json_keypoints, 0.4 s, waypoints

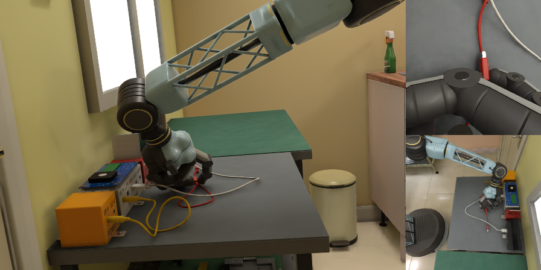R 825 -194 812, -40 -48 -78, -92 22 33, 4, tips 0 2 157, 30 -54 60, 0 29 173, -30 -55 58. Camera 1006 782 1126, -22 -96 -20, -97 24 -10
{"arm": {"points": [872.3, -137.1, 906.5, 835.4, -196.9, 808.5, 813.7, -191.6, 816.3], "thumb": [0.0, 1.5, 156.6], "index": [30.3, -53.7, 60.3], "middle": [0.0, 28.5, 172.6], "ring": [-30.3, -54.8, 58.5]}}

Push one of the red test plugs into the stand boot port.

{"arm": {"points": [872.4, -136.7, 906.5, 839.9, -197.6, 806.9, 809.2, -190.1, 818.0], "thumb": [0.0, -18.9, 169.0], "index": [30.3, -52.6, 60.2], "middle": [0.0, 20.4, 173.2], "ring": [-30.3, -54.5, 57.6]}}
